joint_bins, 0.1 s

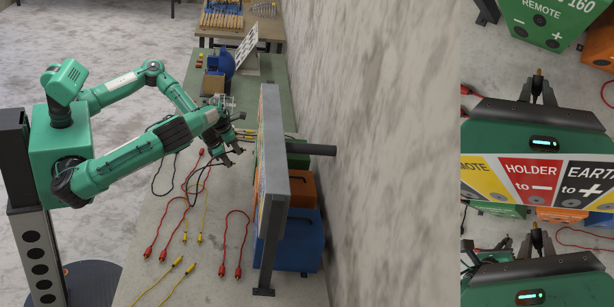R joints 127 16 -125 90 97 -60 73, 705 -66 262, 51 -5 -86, -6 -100 2, 22. L joints 105 23 -119 92 72 -51 70, 718 78 89, 51 -8 -86, -16 -99 0, 21. Torso joints 623. Base. Camera 176 -1454 1287, 28 77 -58, 95 -29 7

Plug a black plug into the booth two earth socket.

131 130 124 132 127 125 140 0 123 125 127 119 130 136 116 0 128 128 128 128
